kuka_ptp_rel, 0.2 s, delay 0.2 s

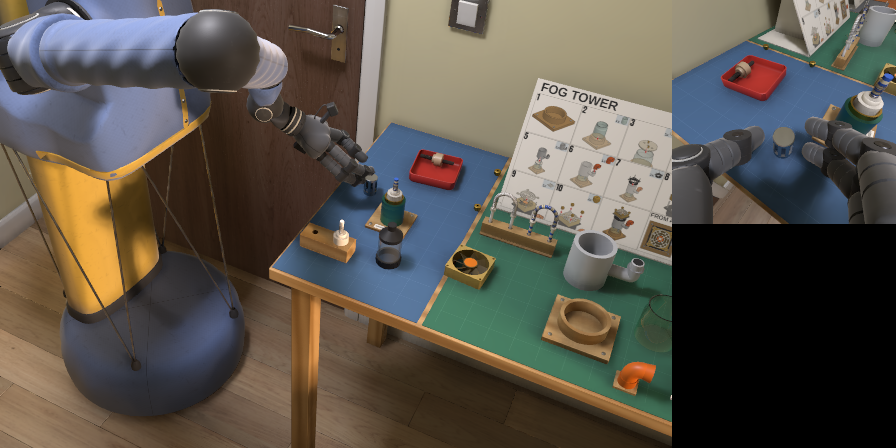R joints 113 10 -117 138 -54 -54 -96, 601 152 79, 65 47 -60, 58 -82 -1, 42, tips 0 -33 177, 15 32 178, -15 32 178. Torso joints 552. Base. Camera 1231 -1043 1059, -38 66 -65, 85 53 4

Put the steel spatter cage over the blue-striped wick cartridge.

PTP_REL {A1 -2.43, A2 0.56, A3 -0.57, A4 -1.15, A5 2.33, A6 -1.90, A7 -3.65}
GRIP(42.3)
